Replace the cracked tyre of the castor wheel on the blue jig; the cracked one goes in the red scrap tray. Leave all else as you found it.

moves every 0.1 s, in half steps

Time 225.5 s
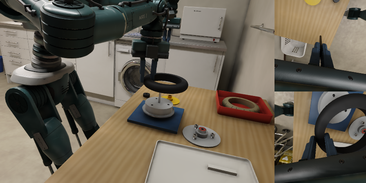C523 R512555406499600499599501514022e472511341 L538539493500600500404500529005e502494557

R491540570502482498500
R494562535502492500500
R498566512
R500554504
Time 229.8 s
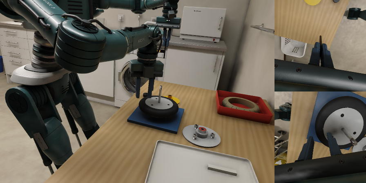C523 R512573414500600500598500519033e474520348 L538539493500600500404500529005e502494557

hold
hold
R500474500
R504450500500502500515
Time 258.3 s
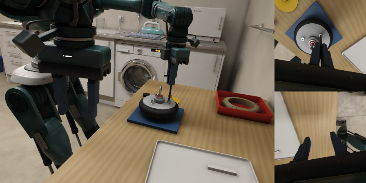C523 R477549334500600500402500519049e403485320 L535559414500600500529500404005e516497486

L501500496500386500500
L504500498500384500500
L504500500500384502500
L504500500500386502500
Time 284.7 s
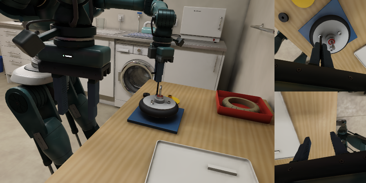C523 R477549334500600500402500519049e403485320 L525561426500600500521500402005e519495499

L500500504500610500500
L500500504500610500500
L502500504500610500500
L502500504500608500500
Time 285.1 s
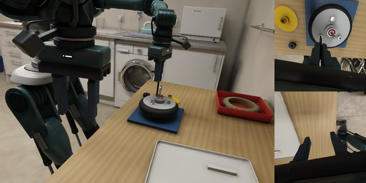C523 R477549334500600500402500519049e403485320 L525561426500600500451500413005e519495500

L502500502500588500500
L502498502500566500500
L502492502500532500500
L500486500500502500500
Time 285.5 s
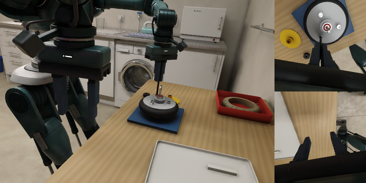C523 R477549334500600500402500519049e403485320 L525561427499600500410500456005e519495500

L498488500500474500500
L498494498500450500500
L498498498500422500500
L498500496500398500500
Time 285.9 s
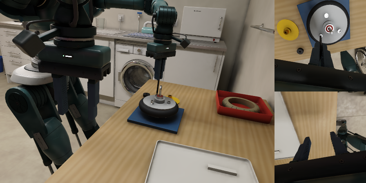C523 R477549334500600500402500519049e403485320 L525559427500600500432500426005e519494500

L498500496500388500500
L498500496502386500500e500494496
L500500496502386502500
L501500496500386502500
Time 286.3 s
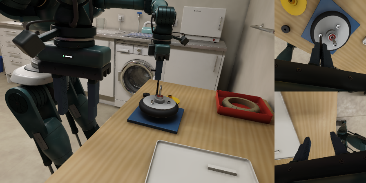C523 R477549334500600500402500519049e403486320 L524559426500600500500500400005e519493499

L502500498500386500500
L502500498500384500500
L501500496500384500500
L501500496500386500500
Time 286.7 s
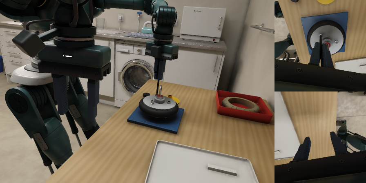C523 R477549334500600500402500519049e403485320 L525559425500600500583500444005e519494499

L504500498500386500500
L504500500500384502500
L504500501500384502500
L504500501502386500500
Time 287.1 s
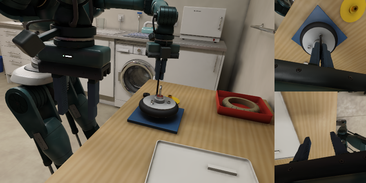C523 R477549334500600500402500519049e403485320 L526559425500600500596500528005e519494499

L504500501502386500500e500490500
L502500502500384502500
L502498502500384502500
L502498504502384500500
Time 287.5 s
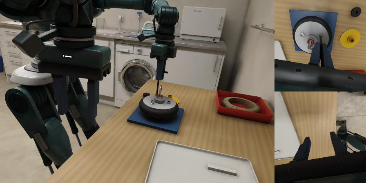C523 R476549334500600500402500519049e403486320 L526559425500600500541500591005e519493499

L500500504502386500500
L499500504500386500500
L499500504500386502500
L500500504500388502500
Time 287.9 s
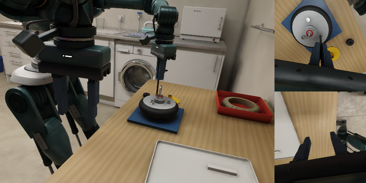C523 R477549334500600500402500519049e403486320 L526559426500600500457500590005e519493500

L500500504502406502500
L498500502502430500500
L498500500500458500500
L500500500500482500500
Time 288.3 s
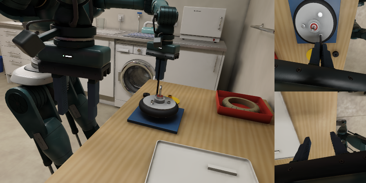C523 R476549334500600500402500519049e403486320 L526559427500600500416500555005e519493500

L500500500500494500500
hold
hold
hold
L500502500
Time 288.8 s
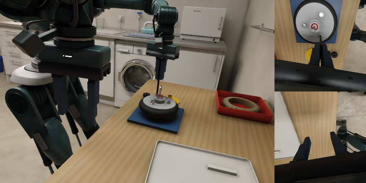C523 R477549334500600500402500519049e403486320 L526559426500600500415500553005e519493500

L500504500
L500508500
L500512500
hold
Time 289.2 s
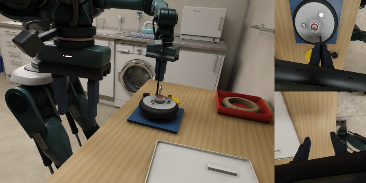C523 R476549334500600500402500519049e403486320 L526561426500600500415500553005e519494500

L500504500
hold
hold
L500500500500526500500
L502500500498556500500
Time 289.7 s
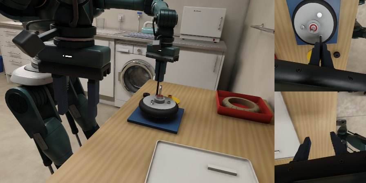C523 R477549334500600500402500519049e403486320 L526561426500600500423500564005e519494500

L502500498498584500500
L502500498500604500500
L501500496500614498500
L500500496500616498500
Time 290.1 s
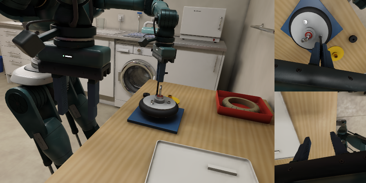C523 R477549334500600500402500519049e403486320 L527562426500600500480500598005e519495499

L500500496498616498500
L500500496498616500500
L498500496500616500500
L498500496500616498500
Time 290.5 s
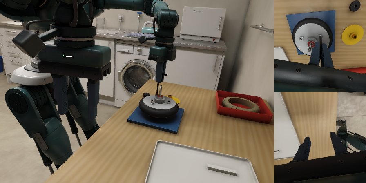C523 R477549334500600500402500519049e403486320 L526562425500600500570500571005e519495499

L496500499498616498500
L496500500498616500500
L496500500500616500500
L496500500500614500500
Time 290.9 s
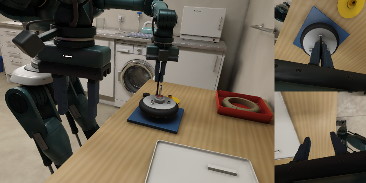C523 R477549334500600500402500519049e403486320 L525562425500600500600500491005e519495499

L496500502500616500500e500494500
L496500502500616500500
L496500502500616500500
L499500504500616500500
